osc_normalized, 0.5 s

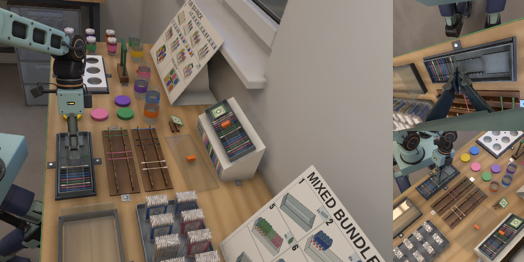R 274 60 42, 9 -33 -94, -26 90 -34, 0. Camera 480 -592 701, 13 77 -63, 98 -2 18

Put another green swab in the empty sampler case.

[0.020, -0.059, -0.075, 0.009, -0.008, 0.000, 0.78]
